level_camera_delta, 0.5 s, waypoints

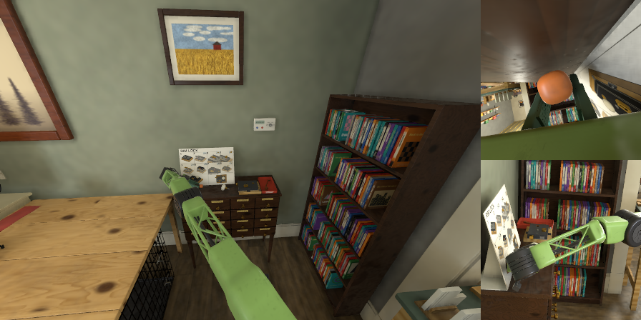R -324 717 1040, 85 51 14, -17 0 99, 32. Camera 744, 0 43 90, 100 0 0

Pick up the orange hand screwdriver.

R530450500490493518468
